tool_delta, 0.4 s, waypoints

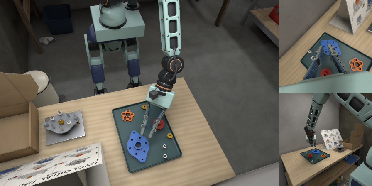R 85 697 279, -25 73 -63, -93 0 37, 20. Base. Camera 806, 6 83 55, 100 -8 0

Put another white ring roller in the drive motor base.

R475417508507498493500 B500500500
